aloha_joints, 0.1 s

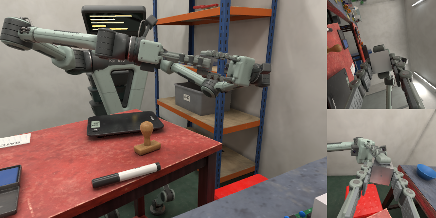R joints 114 35 -115 79 9 29 -86, 716 24 920, 36 91 -21, 93 -35 7, 37. L joints 65 23 -34 55 140 -71 17, 719 44 915, 6 -97 22, 1 22 98, 35. Torso joints 129. Camera 1227 -346 978, -85 43 -28, 46 89 -2
[1.138, 0.398, -0.594, 0.967, 2.442, -1.235, 0.304, 0.31, 1.995, 0.602, -2.014, 1.384, 0.152, 0.513, -1.502, 0.32, 0.129]

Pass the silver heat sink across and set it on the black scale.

[1.138, 0.398, -0.594, 0.967, 2.443, -1.235, 0.304, 0.44, 1.995, 0.602, -2.014, 1.385, 0.152, 0.512, -1.502, 0.21, 0.129]
